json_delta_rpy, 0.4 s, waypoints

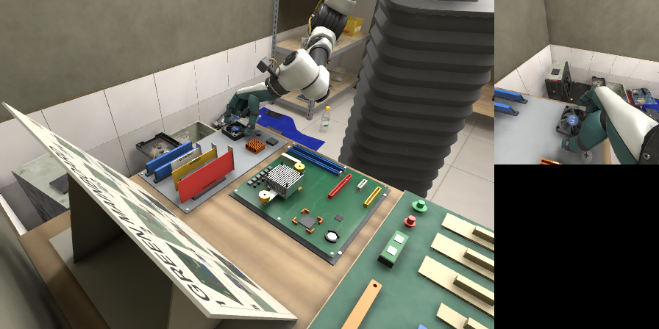R 327 -523 18, 40 -30 -87, -60 -80 0, 50, tips 15 3 124, 15 91 126, 7 44 74, -10 40 66, -21 39 60. Base. Camera 1012 -353 441, -76 -16 -62, -21 98 1

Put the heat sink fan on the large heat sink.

{"arm": {"position": {"x": 0.5, "y": 0.3, "z": -11.7}, "rotation": {"roll": 0.1, "pitch": 0.0, "yaw": 0.0}, "thumb": {"thumb_x": -0.1, "thumb_y": 0.7, "thumb_z": -0.4}, "index": {"index_x": 0.1, "index_y": -0.3, "index_z": -0.1}, "middle": {"middle_x": -0.1, "middle_y": -0.8, "middle_z": -0.7}, "little": {"little_x": 0.2, "little_y": 0.0, "little_z": 0.1}}, "base": {"forward": 0.1, "left": 0.0, "turn_left": 0.0}}
